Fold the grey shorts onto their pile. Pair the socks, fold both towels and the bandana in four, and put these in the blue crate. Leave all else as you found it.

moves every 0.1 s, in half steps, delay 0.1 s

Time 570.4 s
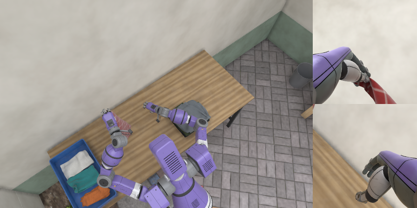C565 R450957456470592524423461551049t515515624i521579625m504579625r488579622e553929407 L399830397461558571528581449000t514454625i522445627m502450625r487453622e395875305

hold
hold
hold
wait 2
R502498497499500502500 L501500498500504500500
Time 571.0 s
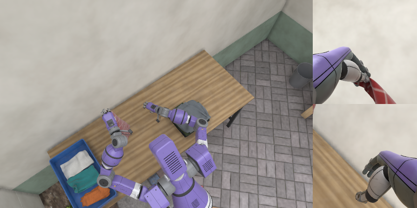C565 R450957456470592524423461551049t515515624i521579625m504579625r488579622e553929407 L399830397461558571528581449000t514454625i522445627m502450625r487453622e395875305

R503496492496500502500 L504502495500508500500
R503494490494500501500 L503502492500514500500
R504492488493500502500 L504502491500518500500
R507492485492500504500 L506502489500520500500
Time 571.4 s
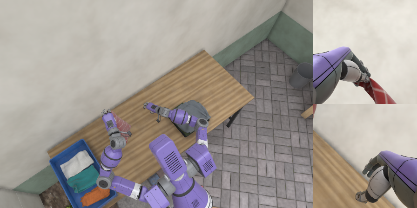C565 R450956454469592522424462553049t515515624i521579625m504579625r488579622e554928407 L400830396467558574524581447000t514454625i522445627m502450625r487453622e394876304

R508492483490502503500 L509504489500520500500
R508492483490502503500 L507504488500520500500
R508492483490500503500 L506504489500522500500
R508492483490500503500 L506504489501522498500
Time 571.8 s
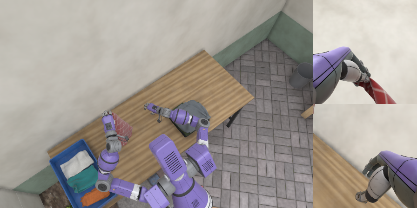C565 R452955451467593516425464556049t515515624i521579625m504579625r488579622e557928407 L402831394478558578516581444000t514454625i522445627m502450625r487453622e392879300

R507492485490500503500 L506504489501522498500
R507492485490500503500 L507504490500522500500
R507490485490500503500 L507506490500522500500
R506490482491500506500 L507506490500522500500
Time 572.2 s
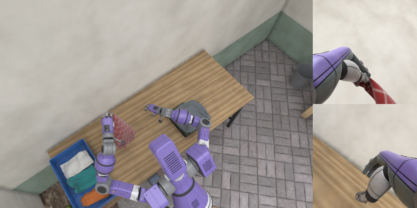C565 R453953447465593509426466558049t515515624i521579625m504579625r488579622e559927407 L404832392492558581506581442000t514454625i522445627m501449625r487453622e391883296

R508492483491502506500 L504506491500522500500
R508492483490502503500 L506504489500522500500
R507492485490500503500 L506504489500522500500
R507492485490500503500 L507506490500522500500
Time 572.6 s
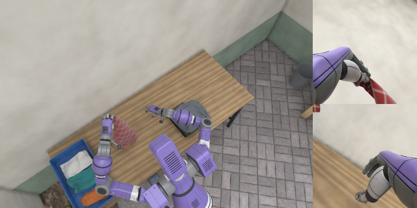C565 R455951443462592503428468561049t515515624i521579625m504579625r488579622e562927406 L406833389505558581497581442000t514454625i522445627m501449625r487453622e390886295

R508492483490500503500 L506506492500522500500
R508490483490500503500 L506506492500522500500
R507492485490500503500 L507506490500522500500
R507492485492500504500 L507508490498522499500
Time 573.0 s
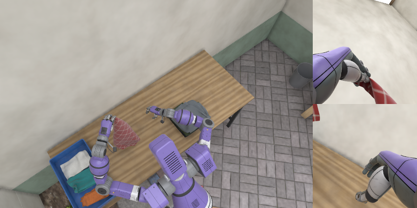C565 R456949439460591497429471564049t515515624i521579625m504579625r488579622e564926406 L408835387518558579487581443000t514453624i522445627m501449625r487453622e390888296

R508492483490502503500 L506506492498522499500e501504506
R508492483490502503500 L508506493500522500500
R508492483490500503500 L507506490500522500500
R506492482491500506500 L507508490500522500500
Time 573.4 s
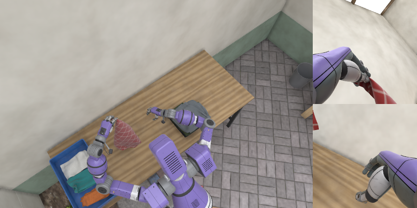C565 R458947435457590491430474566049t515515624i521579625m504579625r488579622e567926405 L410836385531558575478581446000t514453624i522445627m501449625r487453622e390890297

R505492484491500506500 L506508492500520500500
R507492485490500503500 L506508492500522500500
R508492483490500503500 L507508490500522500500
R508492483490500503500 L509508492500522500500
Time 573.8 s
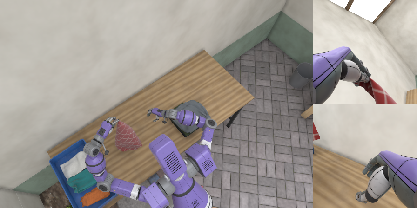C565 R459945432455588485431476568049t515515624i521579625m504579625r488579622e569925405 L412838383543558569470581450000t514453624i522445627m501449625r487453622e391892301

R508492483490500503500 L508508493498522499500
R508490483490500503500 L508508493498522499500
R507492485490502503500 L508508493500522500500
R507492485492502504500 L506510492500522500500
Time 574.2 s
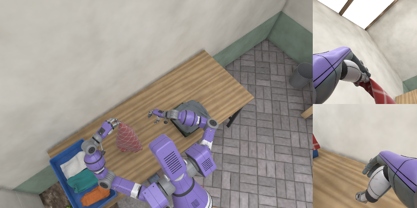C565 R461943428453585479432479570049t515515624i521579625m504579625r488579622e572924404 L414840381554558561462581456000t513453624i522445627m501449625r487453622e392893305

R506492482491500506500e515490497 L507510490500522500500
R507492480489500504500 L509508492500522500500
R509490482490500503500 L509506492500522500500
R509492482490500503500 L509508492500522500500
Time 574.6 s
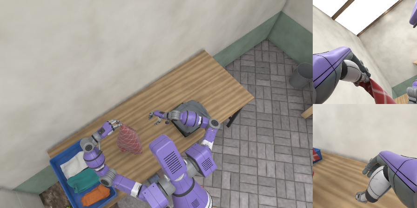C565 R462941424450582473433482572049t515515624i521579625m504579625r488579622e574923403 L416842379563558552456582463000t513453624i522446627m501449625r487453622e394893309

R508490483490500503500 L509508492500522500500
R507490480490500503500 L509508492500522500500
R507492480492500504500 L509506492499522502500
R507492480490500503500 L509508492499522502500
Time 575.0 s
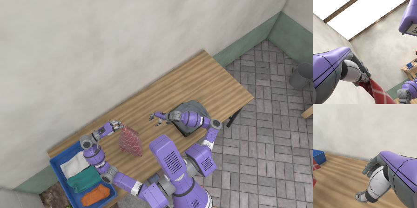C565 R464939419448579468433486573049t515515624i521579625m504579625r488579622e577922403 L418843376570558541450582471000t513453624i522446627m501449625r487453622e396892313

R508492483490502503500 L510510493500522500500
R507492485490502503500 L509512492500522500500
R507492485492500504500 L508512493500522500500
R507492485489500504500 L508514493500522500500
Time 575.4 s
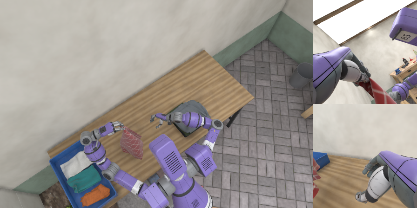C565 R465937415446575463434489575049t515515624i521579625m504579625r488579622e580921402 L421846374576558529446581479000t513453624i522446627m501448626r487453622e398891318

R505494486490500503500 L508518496500520500500
R504494488492500504500 L507522498500518500500
R504496491493500502500 L505528496497516500500
R503498492494500501500 L504534495499514502500
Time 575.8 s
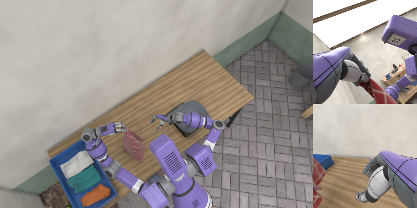C565 R466936413444571458435492575049t515515624i521579625m504579625r488579622e582920401 L422850373580558518444582487000t513453624i522446627m501448626r487453622e400891322

R502498494496500502500 L502538497500510500500e500524497
R502498497 L503534500500506500500
L501526498
R501500498 L500514500500502500500
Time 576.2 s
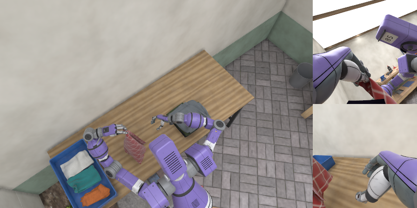C565 R467935411443570457435494575049t515515624i521579625m504579625r488579622e583919400 L423857372580558512443581490000t513453624i522446627m501448626r487453622e400896322

hold
hold
hold
hold
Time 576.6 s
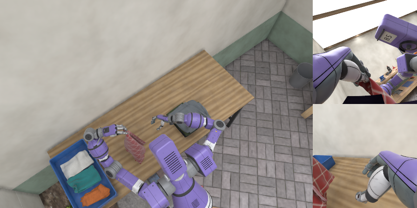C565 R467935411443570457435494575049t515515624i521579625m504579625r488579622e583919400 L423858372580558512443581491000t513453624i522446627m501448626r487453622e400897322

hold
hold
hold
hold
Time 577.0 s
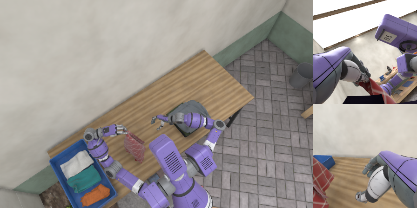C565 R467935411443570457435494575049t515515624i521579625m504579625r488579622e583919400 L423858372580558512443581491000t513453624i522446627m501448626r487453622e400897322

hold
hold
hold
hold
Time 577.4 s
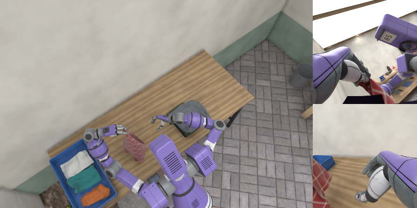C565 R467935411443570457435494575049t515515624i521579625m504579625r488579622e583919400 L423858372580558512443581491000t513453624i522446627m501448626r487453622e400897322

hold
hold
hold
hold
hold
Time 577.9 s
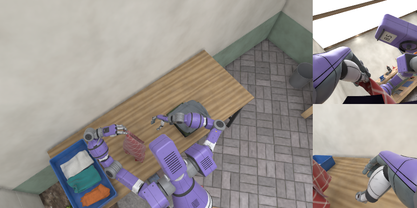C565 R467935411443570457435494575049t515515624i521579625m504579625r488579622e583919400 L423858372580558512443581491000t513453624i522446627m501448626r487453622e400897322

hold
hold
hold
hold
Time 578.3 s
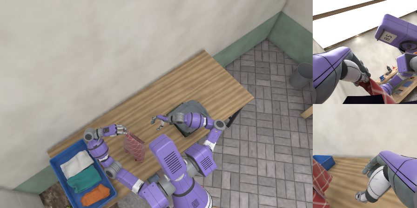C565 R467935411443570457435494575049t515515624i521579625m504579625r488579622e583919400 L423858372580558512443581491000t513453624i522446627m501448626r487453622e400897322

hold
hold
hold
hold
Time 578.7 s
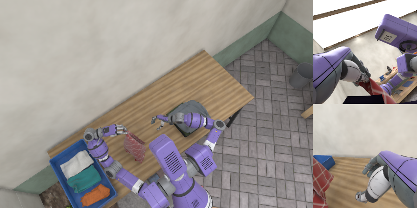C565 R467935411443570457435494575049t515515624i521579625m504579625r488579622e583919400 L423858372580558512443581491000t513453624i522446627m501448626r487453622e400897322

hold
hold
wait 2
R496500489498502499500
R491500476
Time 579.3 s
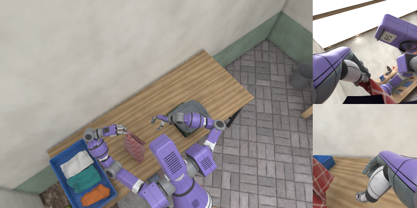C565 R467935411443570457435494575049t515515624i521579625m504579625r488579622e583919400 L423858372580558512443581491000t513453624i522446627m501448626r487453622e400897322

R485502463497502498500
R480506454497504498500t500503500i500497500m500497500r500497500
R476506449497504498500t501506500m500498500
R475508448497504498500t500502500i500498500m500498500r500498500
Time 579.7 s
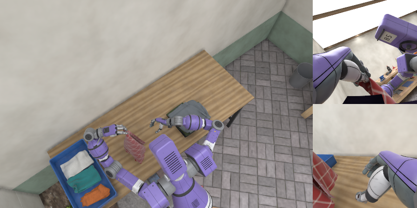C565 R464936404443570457436496577048t515515624i521578625m504578625r488579622e580922400 L423858372580558512443581491000t513453624i522446627m501448626r487453622e400897322

R469512448497504498500t500506500i500497500m500498500
R467514452495504496500t500499500i500499500m500499500
R464514455i500500501
R463518456498502499500i500501500
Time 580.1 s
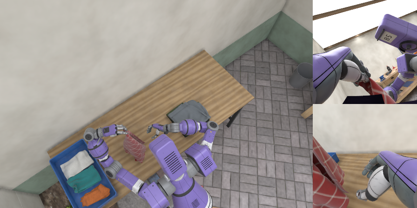C565 R457938393443570456439500579040t515520624i521575625m504576625r488577622e571930401 L423858372580558512443581491000t513453624i522446627m501448626r487453622e400897322

R460522460
R459524461
R463522466e455528493
R468516473
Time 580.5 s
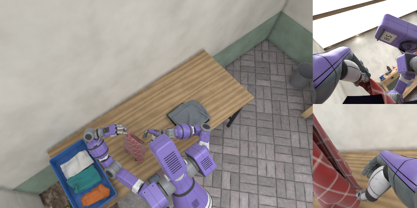C565 R449943384443570456439501580043t515518624i521576625m504576625r488577622e560939399 L423858372580558512443581491000t513453624i522446627m501448626r487453622e400897322

R475510481
R483508487
R490504493
hold
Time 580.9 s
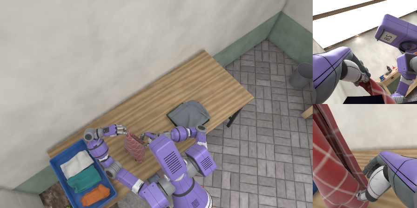C565 R443945380443570456439500580043t515518624i521576625m504576625r488577622e553942398 L423858372580558512443581491000t513453624i522446627m501448626r487453622e400897322

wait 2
Rt500502500i500499500m500499500r500497500
Rt500509499i500495500m500497500
R502502501t500503500i500499500m500499500
Rt501510498i500495499m500497499
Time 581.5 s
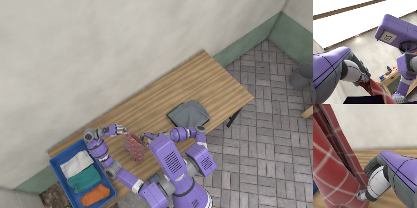C565 R442945379443570456439500580039t515520624i521574625m504575625r488575622e553943398 L423858372580558512443581491000t513453624i522446627m501448626r487453622e400897322

Rt500500501i500498500m500498500r500498500
Rt500503500i500497500r500494500
Rt500510498i500494499m500496499r500494500
Rt500501500i500499500m500499500r500498500
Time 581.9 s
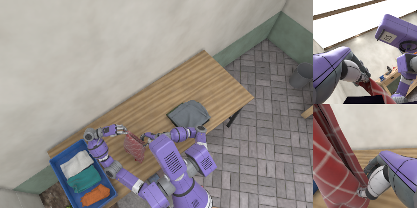C565 R443946379443570456439500580031t515525624i521571625m504572625r488572622e553943398 L423858372580558512443581491000t513453624i522446627m501448626r487453622e400897322

Rt500506499i500497500m500498500r500497500
Rt499495501i500501501r499500500
R503500500t500499501i500497501m500496501r500497500
Rm500496500
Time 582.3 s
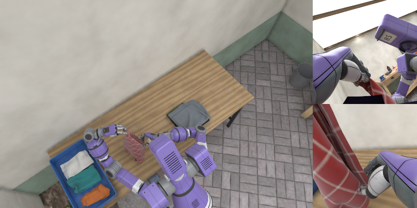C565 R443946379443570456439500580023t515530623i521567625m504570625r487568622e553943398 L423858372580558512443581491000t513453624i522446627m501448626r487453622e400897322

Rt501506499i500496499m500499499
Rt500501500i500499500m500498500
Rt500501500i500498500m500499500r500497500
Rt500508498i500493499m500496500r500494500
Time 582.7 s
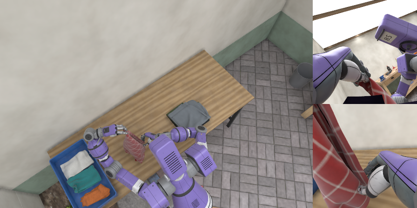C565 R443946379443570456439500580019t516532624i521564625m504567625r488566622e553942398 L423858372580558512443581491000t513453624i522446627m501448626r487453622e400897322

Rt500501500i500498500m500497500r500498500
Rt500507498i500496498m500498499r500496500
Rt501513496i500492498m500496499r500496500
Rt500499501i500499500m500497500r500498500
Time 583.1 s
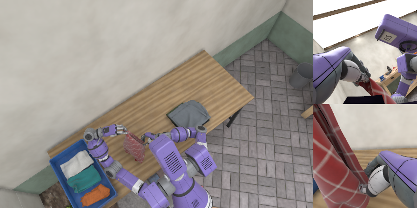C565 R443946379443570456439500580012t515535623i521561625m504563625r488562622e553942398 L423858372580558512443581491000t513453624i522446627m501448626r487453622e400897322

Rt500504499i500497500m500498500r500498500
Rt499492503i500504502m500500501r500501500
Rt500499500i500501500r500498500
Rt501506499i500497499m500498500r500497500
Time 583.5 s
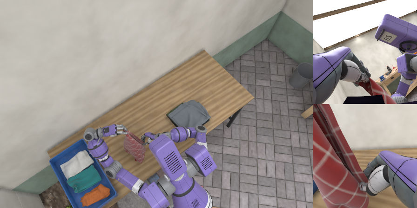C565 R443946379443570456439500580004t516539622i521557624m504561625r487559622e553942398 L423858372580558512443581491000t513453624i522446627m501448626r487453622e400897322

R503500500t500500501i500498500m500496500r500499500
Rt500506498i500496499m500498499r500497500
Rt499496502i500502501m500499500r500501500
Rt500503499i500499500m500499500r500497500
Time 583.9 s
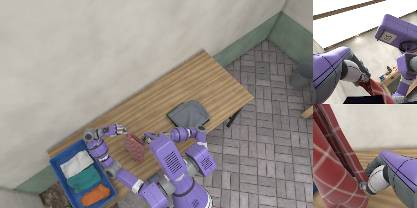C565 R443946379443570456439500580002t516540623i521556625m504558625r487557622e554942398 L423858372580558512443581491000t513453624i522446627m501448626r487453622e400897322

Rt501513495i499493497m500495498r500497500
Rt504528486i499484493m501491496
Rt505532481i499481490m501490495
Rt505530483i499481491
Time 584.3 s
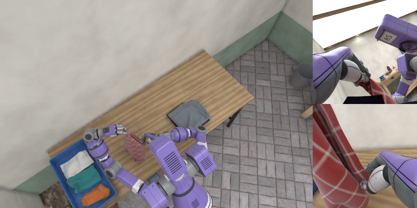C565 R443946379443570456439500580000t515544622i521555624m504555624r487554622e554942398 L423858372580558512443581491000t513453624i522446627m501448626r487453622e400897322

Rr500499500
hold
Rt505528483i499479490m500491496r500499500
Rr500499500
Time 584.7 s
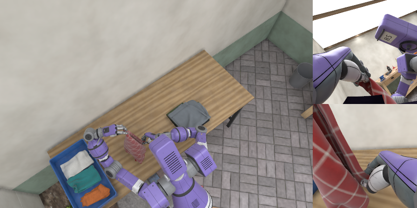C565 R443946379443570456439500580000t515547621i521555624m505555623r487553622e554942398 L423858372580558512443581491000t513453624i522446627m501448626r487453622e400897322

hold
Rt504529483r500499500
hold
Rm500491496
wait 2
R505494506503500500500t504529482i498478490r500499500 L497498500499496502500
R512490514504500498500 L494496501497490500500
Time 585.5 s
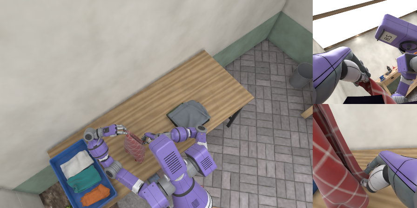C565 R443946379443570456439500579000t516547621i522555625m503554624r487551622e554942398 L423858372580558512443581490000t513453624i522446627m501448626r487453622e400897322

R516484522507502498500 L490494500496486502500
R518480529508502496500m502491495 L486494502495482504500
R519474535509500494500 L483490502495478504500
R520472536511500496500 L482492504493476502500
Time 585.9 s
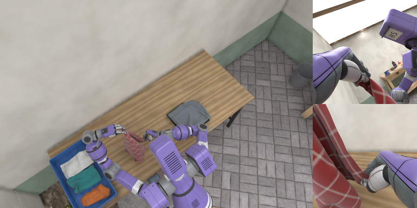C565 R447942385445573461440498580000t516547621i521555625m504553624r487550622e556939400 L420857373577560519443580481000t513453624i522446627m501448626r487453622e399897319

R521470539512502494500 L481492505493476502500
R518470539512502494500i499477489 L480494507494476505500
R517468541512500494500m500491496 L478494506494474505500
R517468541512500494500 L478496506492476504500
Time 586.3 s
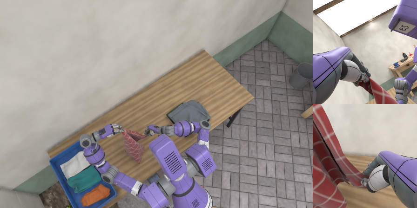C565 R452936393447579468440493580000t516548621i521556625m504553624r487550622e559932404 L416856374571564530445577467000t513453624i522445627m501448626r487453622e396896314

R515466539511502496500 L478498509493476502500
R514464541511502496500r500499500e508464516 L477498510495476504500
R511462541512502494500t505528483 L476500509494476505500e489492474
R512462544512502494500 L476500509494476505500e489488471
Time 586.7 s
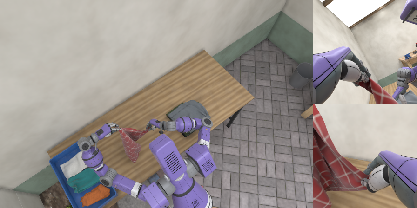C565 R455928403450583475441488580000t516548621i520556625m503552624r487550622e561925407 L411855377563567539450573453000t513453624i522445627m501448626r487453622e394895309

R510458546512500494500 L473500512495476504500e493492477
R508458546512500494500 L471502515495476504500
R505458546509502494500i499476488 L472502517492476504500
R504456548511502496500 L471500515492474504500
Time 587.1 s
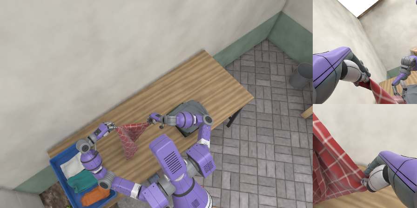C565 R457919413454587483441484579000t516549621i521556626m503551624r487549622e561918410 L404856380553571546458569441000t513453624i522445627m501448626r487453622e392893304

R502454547512502494500 L471502515495474504500
R497456543512500494500 L471502515495476504500
R494458541511500496500 L469504517494476505500
R492460540511502496500 L469504517494476505500
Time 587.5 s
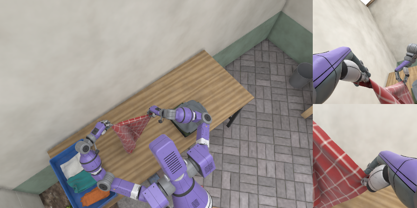C565 R457910423457590490440480578000t516549621i521556626m503552624r487549622e558912412 L398856384542575551468565431000t513452624i522445627m501448626r487453622e391891302

R491458541512502494500 L471508518494476505500
R488458539512502494500 L470510520493476502500
R487456540512502494500 L467514520494474505500
R484458541512502497500 L467516520494474505500
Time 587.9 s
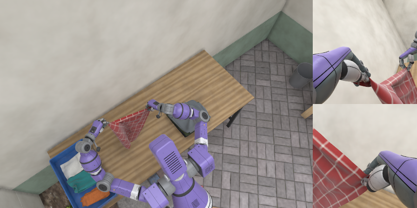C565 R455901432461592498440476577000t516549621i521557626m503552624r487549622e552907414 L390859388531579553479560423000t513452624i522445627m501448626r487453622e391889301

R485460539512502497500 L470516520495476504500
R484460538512502494500 L470518520495476504500
R480464535512502494500 L471520518494476505500
R479466534511500496500 L471522518492474504500
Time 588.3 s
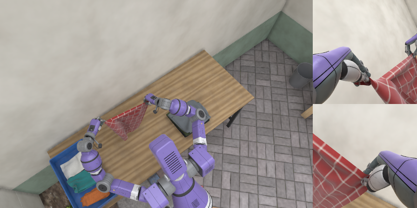C565 R452892441465593507440472575000t516549621i521557626m503552624r487549622e545901416 L383863392518582554492556417000t513452624i522445627m501448626r487453622e391889300

R480470530511500496500 L473520519492476504500
R478472529514502495500 L473520519494476505500
R477476527514502495500 L474520518494476505500
R476478525511502496500 L475520516494476505500
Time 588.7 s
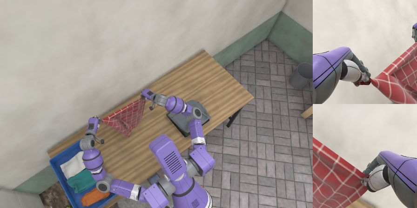C565 R447886448469594515439468573000t516549621i521557626m503551624r487549622e537895416 L377867396506586551506551414000t513452624i522445627m501448626r487453622e391889300

R477478523511502496500 L477520517494476505500
R477478523514502495500 L477522517494474505500e500490500
R477480520512502494500 L476522515495474504500
R475482519511502496500 L477522513495476504500
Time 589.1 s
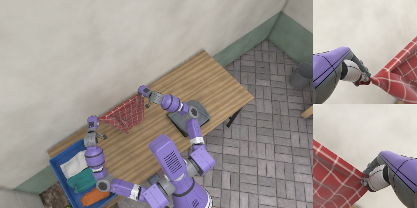C565 R442881453473593523438465570000t516549621i521557626m503551624r487549622e531891415 L371872400494588547520547414000t513452624i522445627m501448626r487453622e391888300

R477486517511500496500 L479524514492478504500
R482490514510500497500 L483520512495482504500
R486492509507502498500t504528483 L488514509498486503500
R491494506506502499500 L491510506498490503500
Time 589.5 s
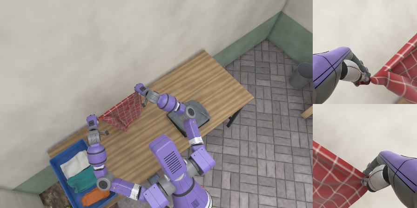C565 R438878457476593529437462568000t516549621i521557626m503551624r487549622e525887414 L367877403486590542532544416000t514452624i522445627m501448626r487453622e391887302

R495496504
R499500502
hold
hold
